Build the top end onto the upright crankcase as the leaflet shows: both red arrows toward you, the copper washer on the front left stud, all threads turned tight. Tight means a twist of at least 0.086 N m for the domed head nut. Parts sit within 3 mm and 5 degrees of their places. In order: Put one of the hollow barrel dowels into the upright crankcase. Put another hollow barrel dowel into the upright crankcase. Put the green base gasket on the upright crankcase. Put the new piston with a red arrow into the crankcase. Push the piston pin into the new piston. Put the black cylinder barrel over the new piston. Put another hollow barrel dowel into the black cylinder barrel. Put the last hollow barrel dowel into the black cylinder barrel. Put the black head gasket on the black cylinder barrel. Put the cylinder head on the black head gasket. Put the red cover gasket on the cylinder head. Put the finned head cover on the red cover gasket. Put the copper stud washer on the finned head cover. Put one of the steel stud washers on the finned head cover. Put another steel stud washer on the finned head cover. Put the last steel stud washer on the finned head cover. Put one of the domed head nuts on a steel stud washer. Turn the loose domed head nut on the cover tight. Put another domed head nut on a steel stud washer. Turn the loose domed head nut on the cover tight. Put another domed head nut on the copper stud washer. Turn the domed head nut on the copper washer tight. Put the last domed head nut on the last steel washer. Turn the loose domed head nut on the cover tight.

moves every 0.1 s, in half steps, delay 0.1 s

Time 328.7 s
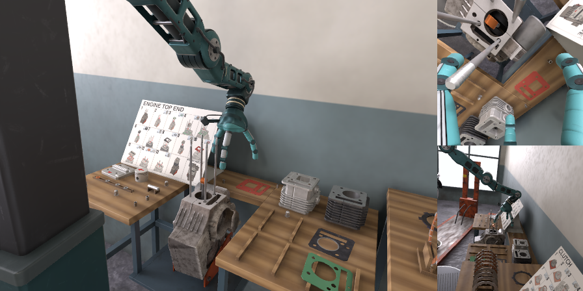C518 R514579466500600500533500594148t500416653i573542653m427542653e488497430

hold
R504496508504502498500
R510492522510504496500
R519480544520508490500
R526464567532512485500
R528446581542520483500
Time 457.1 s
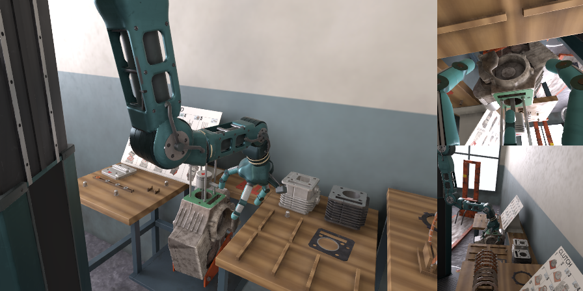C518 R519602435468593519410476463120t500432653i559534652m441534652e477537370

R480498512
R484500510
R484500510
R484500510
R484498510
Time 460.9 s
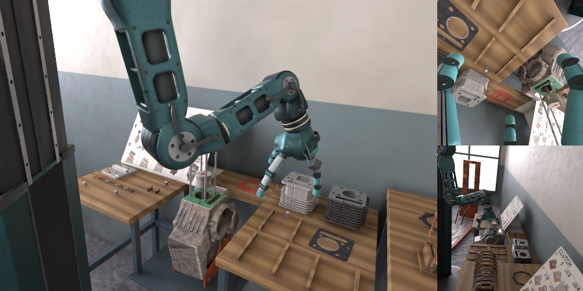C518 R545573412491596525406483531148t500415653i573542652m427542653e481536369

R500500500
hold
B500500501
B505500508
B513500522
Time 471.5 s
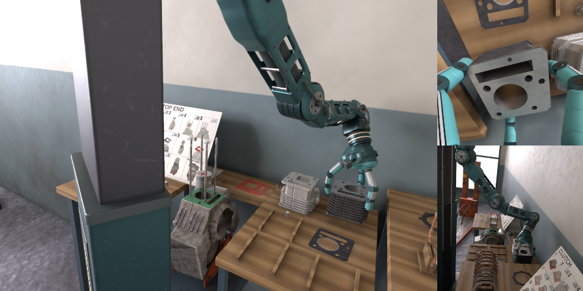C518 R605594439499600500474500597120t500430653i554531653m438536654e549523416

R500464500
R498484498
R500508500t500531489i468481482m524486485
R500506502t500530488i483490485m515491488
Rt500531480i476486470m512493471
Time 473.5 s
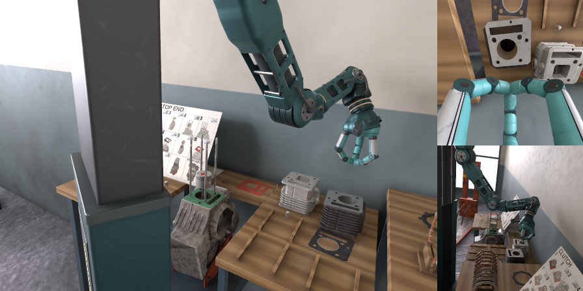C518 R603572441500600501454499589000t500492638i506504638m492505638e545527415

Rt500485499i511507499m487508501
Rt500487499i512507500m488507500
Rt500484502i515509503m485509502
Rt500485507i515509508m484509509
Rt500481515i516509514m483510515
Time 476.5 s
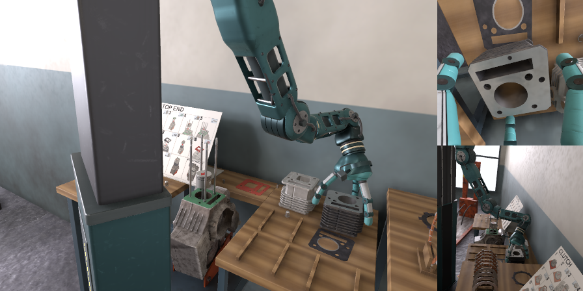C518 R598600431500600500470500595148t500415653i573542653m427542653e540533408

hold
hold
Rt500505500i496498500m505497500
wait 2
Rt500503499i497498499m503498499
hold
Rt500503500i497498500m503498500
Rt500503500i496498500m504498500
Rt500504500i496498500m504498500
Ri496498500m504498500
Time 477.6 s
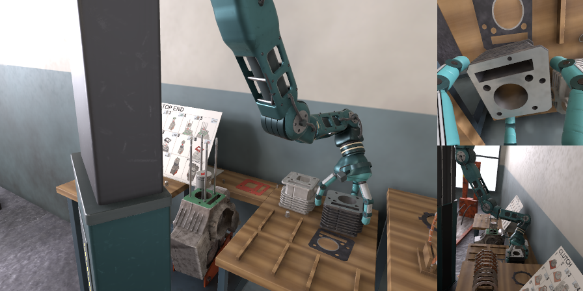C518 R598601431500600500470500595132t500425653i564537653m436537653e540533408

Rt500503500i496498500m499500500
Rt500503500i496498500
Rt500498500i496498500
Ri496498500
R500500500i496498500
Ri496497500
Rt500510501i491495501m510494502
Rt500526501i472484498m530483501
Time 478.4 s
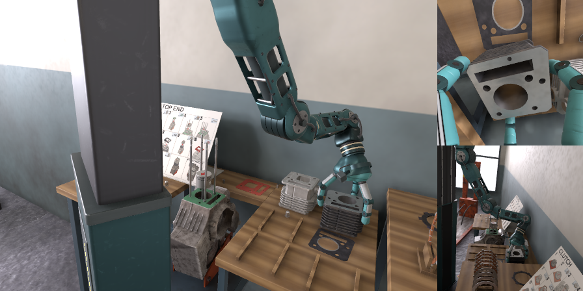C518 R598601431500600500470500595126t500425652i557533652m436537653e540533408

Rt500539499i455474491m547473495
Rt500541497i451472487m551471492
hold
Rt500541497
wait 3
R500496498
R500492498
R502488498
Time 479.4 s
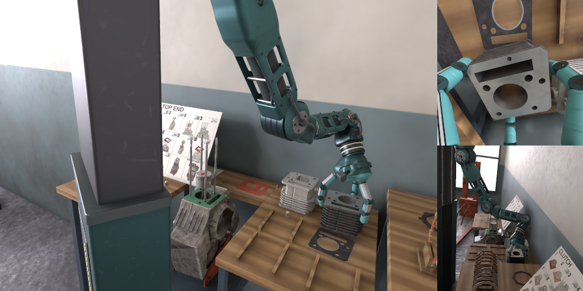C518 R598601431500600500470500595120t500429653i555532653m439535653e540533408

R502484500
R500480500
R500480502
R500482500
R500486500
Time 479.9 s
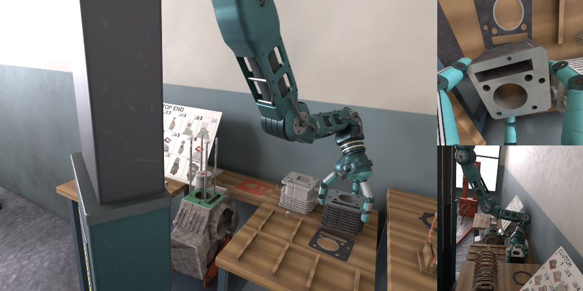C518 R598599430500600499470501595120t500429653i555531653m439535653e540533408

R500480500
R498482500502500500500
hold
R498490498
hold
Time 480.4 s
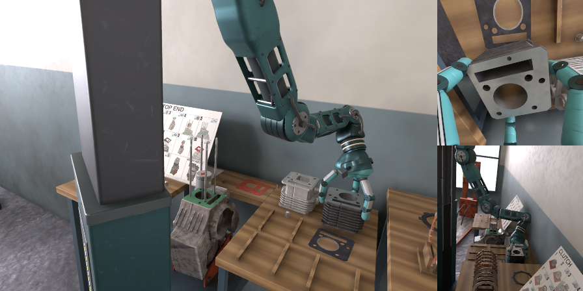C518 R598598431500600500470500595120t500429653i555531653m439535653e540533408

hold
hold
R498488500
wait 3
R500486498
R500478498
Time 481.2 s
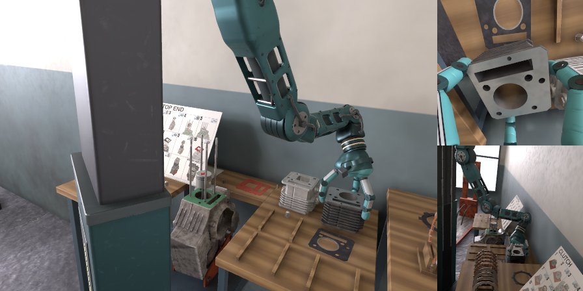C518 R598597431500600500470500595120t500429653i555531653m439535653e540533408

R500468500
R498462500
R498458500
R498458498
R498464498
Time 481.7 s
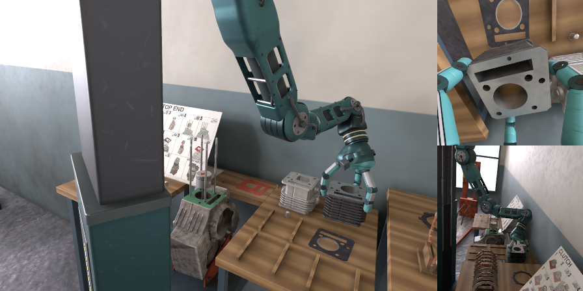C518 R598591431500600500470500595120t500429653i555531653m439535653e540533408

R498472500
R498482500
hold
hold
R500480500502498498500
R502470502502496498500m550473492
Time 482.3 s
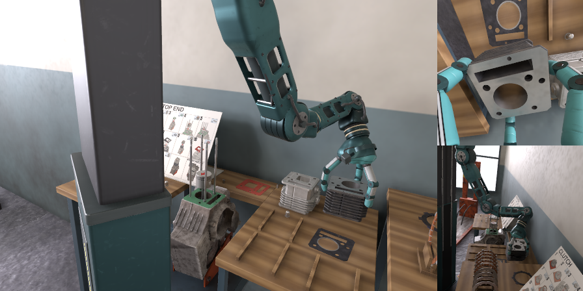C518 R598588431500600500470500595120t500429653i555531653m439535653e540533408

R504454506502494496500m550473492
R508440508502490496500m550473492
R512422512502484494500m550473492
R514410514502480490500m550473492
R514400518502478488500m550473492
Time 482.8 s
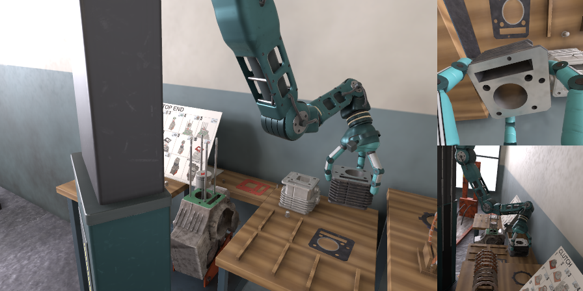C518 R601577432503600501462500593120t500429653i555531653m439535653e540533409

R512394518500474488500m550473492
R504396522498470490500m550473492
R493404526496464492500m550473492
R477418535496458496500m550473492
R461434539496454502500m550473492
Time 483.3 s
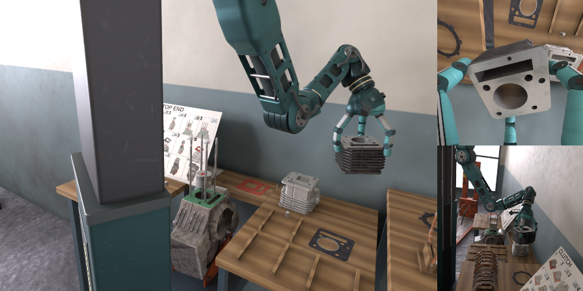C518 R603554438512599501440506580120t500429653i555531653m439535653e542530414

R447458541496452506500m550473492
R441476541496452508500m550473492
R443492535496458508500m550473492
R453500527498466508500m550473492
R464502517498478506500m550473492
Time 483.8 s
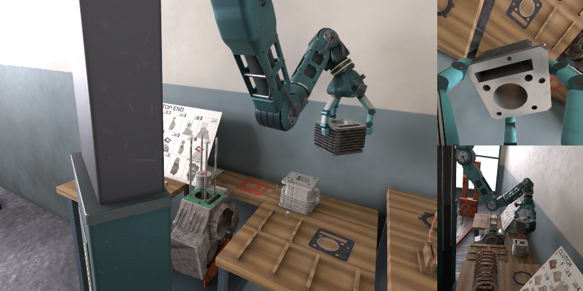C518 R591546449507600501413505549120t500429653i555531653m439535653e537530418

R476498509500486504500m550473492
R488494502m550473492
Rm550473492
Rm550473492
R498490498500500502500m550473492
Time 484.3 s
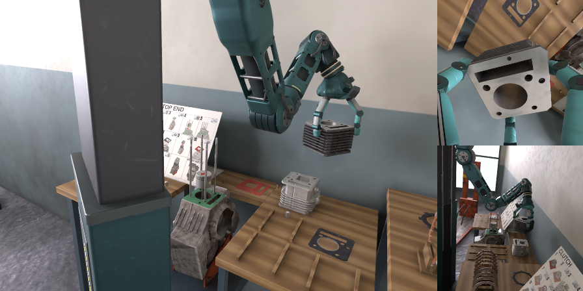C518 R585548451504600500408503538120t500429653i555531653m439535653e534532418

Rm550473492
Rt500542497m550473492
Rm550473492
Rm550473492
Rm550473492
R496488496m550473492
Rm550473492
Rm550473492
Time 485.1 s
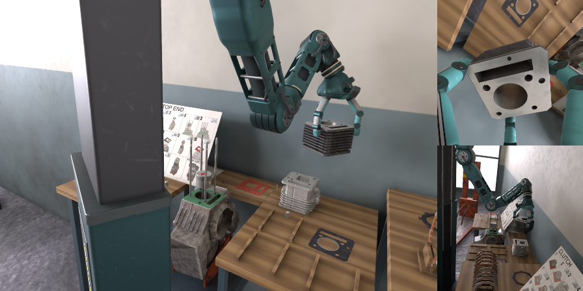C518 R585548451503600500407503538120t500429653i555531653m439535653e534532418

Rm550473492
Rm550473492
R498486500m550473492
R498472498m550473492e502480504
R498454498m550474492e502462504
R498440498m550474492e504450504
R496434498m550474492e506448508
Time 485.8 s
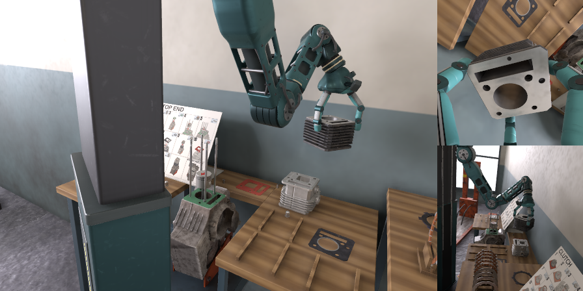C518 R585543451503600500407503538120t500429653i555531653m439535653e534528418

R498438498m550474492e504450506
R498444498m550474492e502452504
R498452498m550474492e500456500
R498466498m550474492e498464498
Rm550474492
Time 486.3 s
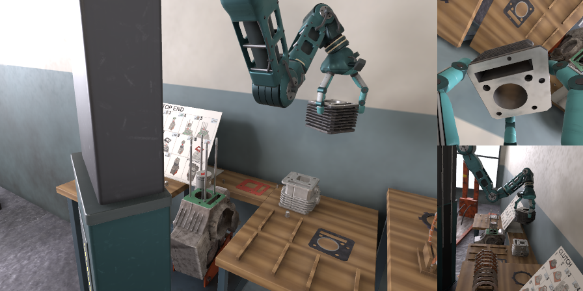C518 R585531451503600500407503538120t500429653i555531653m439535653e534516418

Rm550474492
Rm550474492
Rm550474492
Rm550474492
Ri453472487m550474492 B499500502
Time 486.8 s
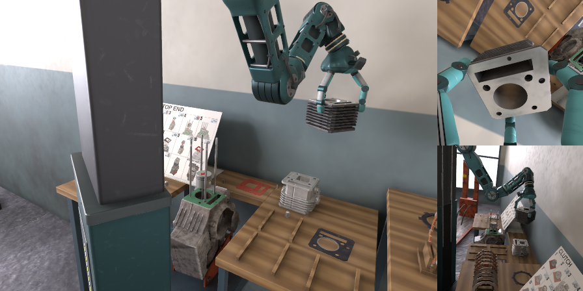C518 R585531451503600500407503538120t500429653i555531653m439535653e534514417

Ri453472487m550474492 B495500510
Ri453472487m550474492 B488500523
Ri453472487m550474492 B480499538
R488486498i453472487m550474492 B474499550
Ri453472487m550474492 B469498560
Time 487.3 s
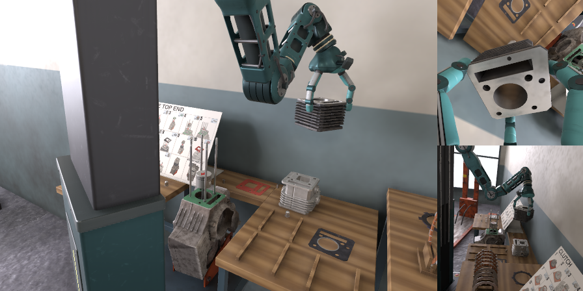C518 R575531456502600500405502531120t500429653i555531653m439535653e527514418

Ri453472487m550474492 B464498567
R496488496502498500500i453472487m550474492 B461497573
R498488496i453472487m551474492 B459497577
Ri453472487m550474492 B459497579
Ri453472487m551474492 B459497577
